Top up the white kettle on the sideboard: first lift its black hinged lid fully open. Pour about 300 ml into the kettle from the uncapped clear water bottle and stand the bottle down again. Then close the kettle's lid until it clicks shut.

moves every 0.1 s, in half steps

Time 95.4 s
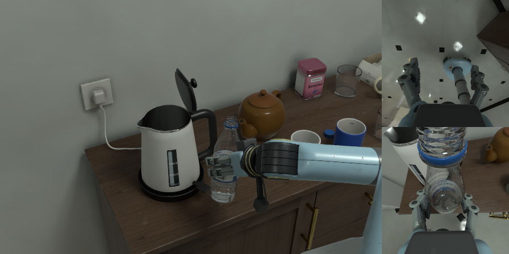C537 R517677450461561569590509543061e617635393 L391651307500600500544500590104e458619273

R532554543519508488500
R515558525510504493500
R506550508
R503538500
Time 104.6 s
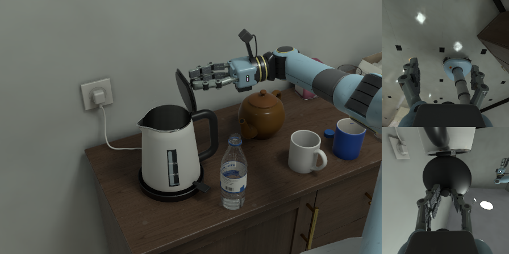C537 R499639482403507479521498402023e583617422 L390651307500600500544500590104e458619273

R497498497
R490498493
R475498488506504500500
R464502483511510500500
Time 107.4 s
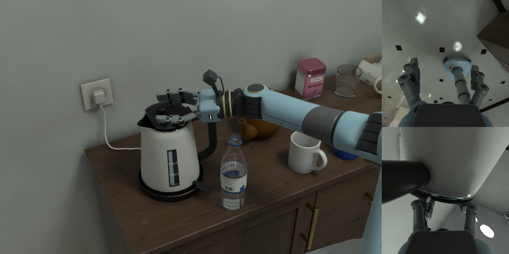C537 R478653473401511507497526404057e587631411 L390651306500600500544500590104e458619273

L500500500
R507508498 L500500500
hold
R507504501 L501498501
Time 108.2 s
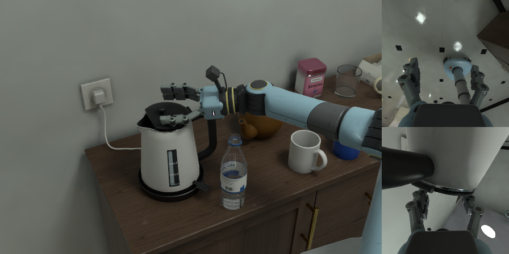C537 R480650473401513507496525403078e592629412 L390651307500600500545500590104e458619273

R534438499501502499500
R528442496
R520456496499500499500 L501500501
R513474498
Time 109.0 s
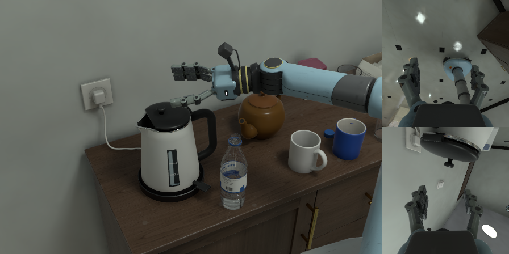C537 R487637473401514508496525403080e604617417 L391651307500600500544500590104e458619273

R487508499501492493500
R476516500501486487500
R467524500501482482500 L499500499
R459532500502480477500
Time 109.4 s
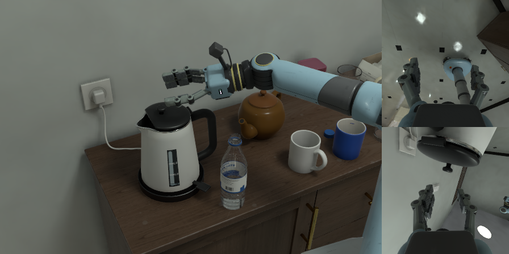C537 R482640473402522498507526404047e594621417 L391651307500600500544500590104e458619273

R459536500502478477500
R466538499501480479500
R474540498499486483500
R486534498501492490500
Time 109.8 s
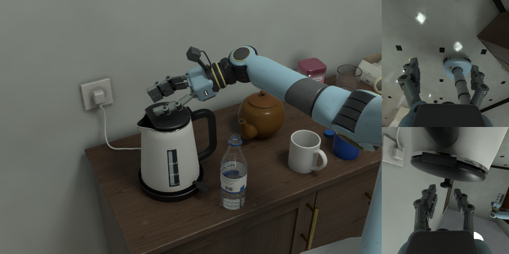C537 R475649473408536485524524406042e576624418 L390651307500600500544500590104e458619273

R496526499
R500520500
R501520499 L501498499
R501516499
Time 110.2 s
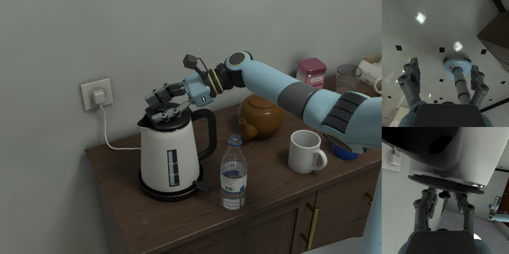C537 R474653472408537484526524407042e572624417 L391651307500600500544500590104e458619273

R501520501
R501522501500500497500
hold
hold
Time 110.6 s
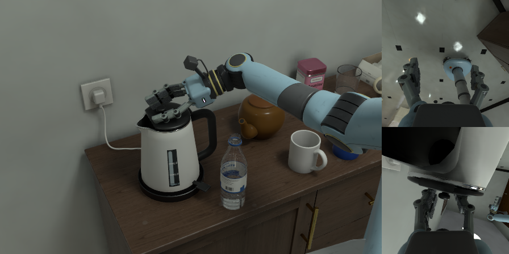C537 R474653472408536484526525407042e572625417 L391651306500600500544500590104e458619273

R501524501
R501526501
R501530501
R501532501
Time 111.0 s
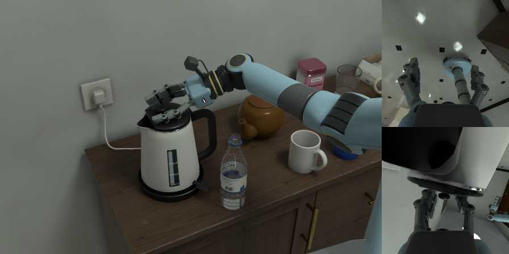C537 R474654472408535484526525407042e572625417 L391651306500600500544500590104e458619273

hold
R501528501
hold
hold
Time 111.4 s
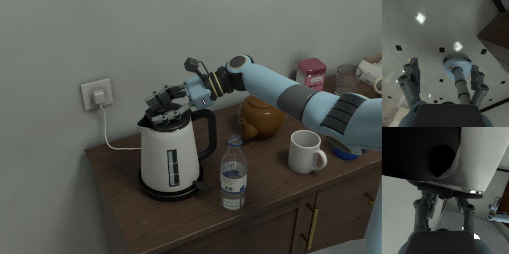C537 R474654472408535484526526407042e571625417 L391651306500600500544500590104e458619273

R501530501
hold
hold
R501522501498500493540
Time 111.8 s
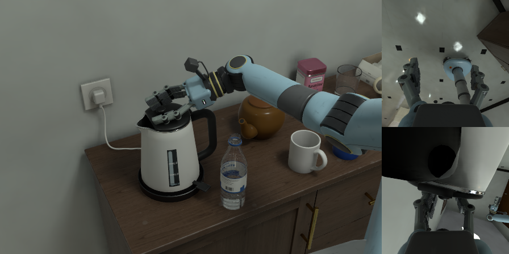C537 R474654472408535484526526407042e571625417 L391651306500600500544500590104e458619273

R501510501498500493540
R501490501497500494540
R509466502498500496534
R526440505
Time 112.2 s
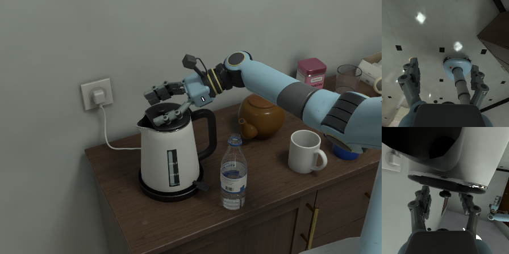C537 R474652473409537484526523406076e573624418 L390651307500600500544500590104e458619273

R541426505
R556428508
R558438507
R548454506
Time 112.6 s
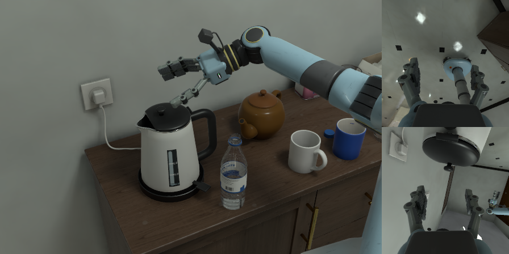C537 R485637474409538484526524406084e587617422 L390651307500600500544500590104e458619273

R531468504
R514484502
hold
hold
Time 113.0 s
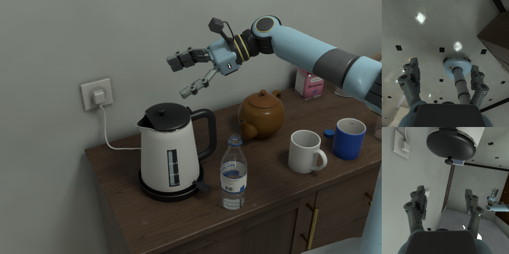C537 R489633475409538484527524407084e592613423 L390651307500600500544500590104e458619273

hold
hold
hold
hold
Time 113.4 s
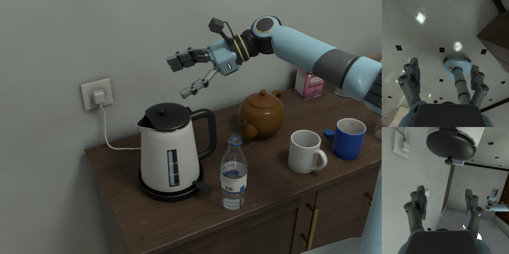C537 R489633475409538484527524407084e592613423 L390651307500600500544500590104e458619273

hold
hold
hold
hold
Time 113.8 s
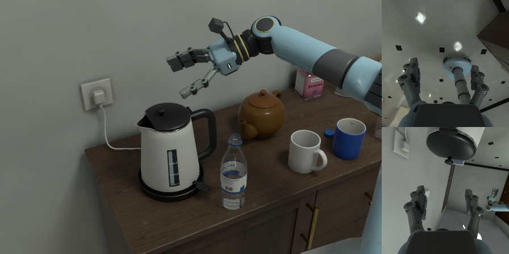C537 R489633475409538484527524407084e592613423 L390651307500600500544500590104e458619273

hold
hold
hold
hold
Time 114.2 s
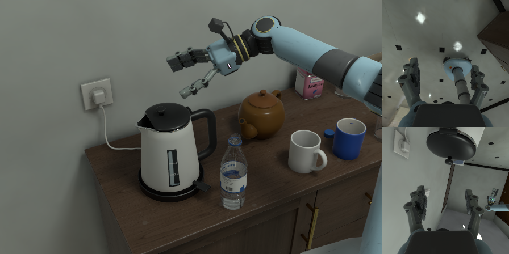C537 R489633475409538484527524407084e592613423 L390651307500600500544500590104e458619273

hold
hold
hold
hold
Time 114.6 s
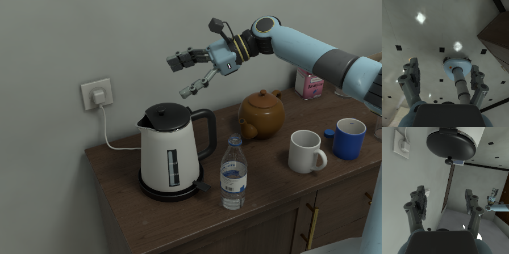C537 R489633475409538484527524407084e592613423 L390651307500600500544500590104e458619273

done
